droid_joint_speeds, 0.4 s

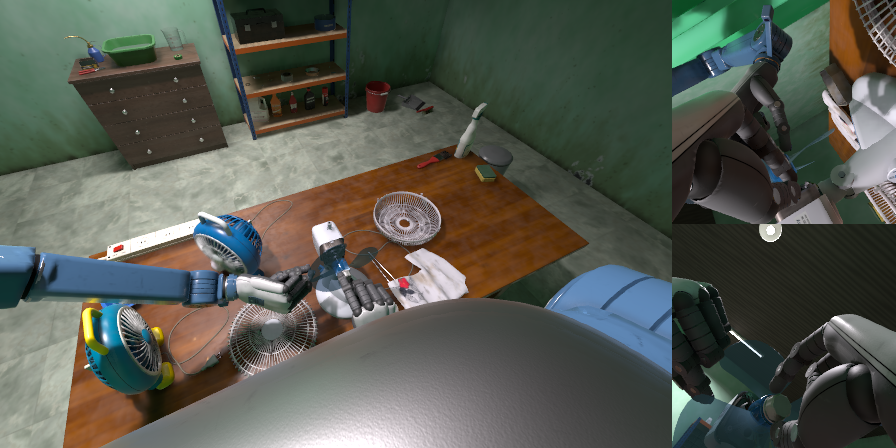R joints -28 28 -31 104 37 70 -40, 450 -214 228, 100 -4 0, 0 8 100, 14, tips 10 42 177, 33 91 178, 10 63 95, -14 60 84, -31 59 76. L joints 83 23 -138 99 -137 -39 110, 525 -127 215, 38 -91 -18, 92 37 8, 0, tips 21 -56 176, 24 -73 178, 9 -62 97, -14 -58 86, -30 -57 78. Torso joints 566. Camera 126 -33 915, 58 -27 -77, -42 -91 0

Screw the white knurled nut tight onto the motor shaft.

[0.00, 0.00, 0.00, 0.00, 0.00, 0.00, 0.00, 1.00, 0.017, 0.035, -0.002, -0.009, -0.034, -0.007, 0.000, -0.001, 0.007, 0.000, -0.002, 0.002, 0.000, -0.002, 0.003, 0.00, 0.00, 0.00, 0.00, 0.00, 0.00, 0.00, 1.00, 0.000, 0.000, 0.000, 0.000, 0.000, 0.000, 0.000, 0.000, 0.000, 0.000, 0.000, 0.000, 0.000, 0.000, 0.000, 0.000]
